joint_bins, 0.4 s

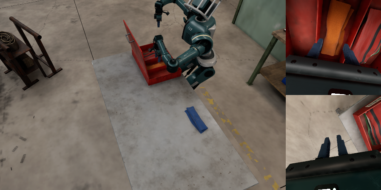R joints 100 67 -84 124 102 -100 58, 360 -268 186, 0 0 -100, -1 100 0, 20. L joints 85 43 -82 119 89 -95 -84, 382 139 111, 0 -1 -100, 34 -94 1, 57. Torso joints 334. Base. Camera 471 1518 1319, 3 -62 -78, -100 -1 -3

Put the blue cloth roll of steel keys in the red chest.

129 128 129 128 129 127 129 46 136 140 126 137 136 127 137 133 127 128 128 128
